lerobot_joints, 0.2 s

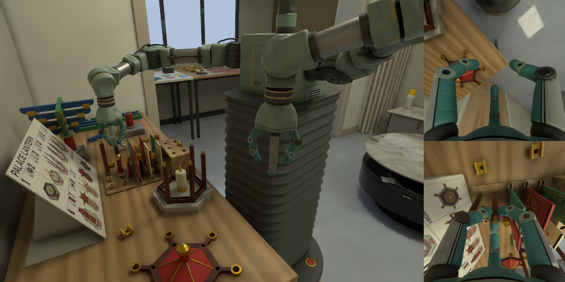R joints 90 49 -102 79 -116 94 49, 557 -364 142, 0 0 -100, -68 73 0, 13, tips 0 -13 147, 14 8 147, -14 8 147. L joints 127 50 -129 132 -102 81 -154, 368 242 241, 0 0 -100, -92 39 0, 62, tips 0 39 147, 33 -20 147, -34 -19 147. Torso joints 375. Base. Camera 799 552 532, -57 -71 -41, -78 63 -2
{"right_j1.pos": 90.4, "right_j2.pos": 49.1, "right_j3.pos": -101.9, "right_j4.pos": 79.4, "right_j5.pos": -115.9, "right_j6.pos": 93.7, "right_j7.pos": 49.0, "right_grip.pos": 9, "right_thumb_x.pos": 0.0, "right_thumb_y.pos": -12.7, "right_thumb_z.pos": 147.0, "right_index_x.pos": 13.7, "right_index_y.pos": 7.9, "right_index_z.pos": 147.1, "right_middle_x.pos": -13.5, "right_middle_y.pos": 7.9, "right_middle_z.pos": 147.0, "left_j1.pos": 126.6, "left_j2.pos": 50.2, "left_j3.pos": -128.6, "left_j4.pos": 132.1, "left_j5.pos": -101.8, "left_j6.pos": 81.2, "left_j7.pos": -154.1, "left_grip.pos": 43, "left_thumb_x.pos": 0.0, "left_thumb_y.pos": 38.6, "left_thumb_z.pos": 146.8, "left_index_x.pos": 33.4, "left_index_y.pos": -19.9, "left_index_z.pos": 146.6, "left_middle_x.pos": -34.1, "left_middle_y.pos": -19.1, "left_middle_z.pos": 146.6, "t1.pos": 374.5, "forward.pos": 0.0, "left.pos": 0.0, "turn_left.pos": 0.0}

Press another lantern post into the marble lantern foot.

{"right_j1.pos": 93.1, "right_j2.pos": 49.4, "right_j3.pos": -102.2, "right_j4.pos": 80.0, "right_j5.pos": -115.7, "right_j6.pos": 96.4, "right_j7.pos": 47.9, "right_grip.pos": 0, "right_thumb_x.pos": 0.0, "right_thumb_y.pos": -1.7, "right_thumb_z.pos": 141.0, "right_index_x.pos": -0.3, "right_index_y.pos": -0.1, "right_index_z.pos": 138.1, "right_middle_x.pos": 0.4, "right_middle_y.pos": -0.1, "right_middle_z.pos": 138.0, "left_j1.pos": 126.6, "left_j2.pos": 50.3, "left_j3.pos": -128.6, "left_j4.pos": 132.1, "left_j5.pos": -101.8, "left_j6.pos": 81.2, "left_j7.pos": -154.1, "left_grip.pos": 44, "left_thumb_x.pos": 0.0, "left_thumb_y.pos": 38.6, "left_thumb_z.pos": 146.9, "left_index_x.pos": 33.0, "left_index_y.pos": -20.1, "left_index_z.pos": 146.9, "left_middle_x.pos": -34.6, "left_middle_y.pos": -18.7, "left_middle_z.pos": 146.8, "t1.pos": 374.5, "forward.pos": 0.0, "left.pos": 0.0, "turn_left.pos": 0.0}
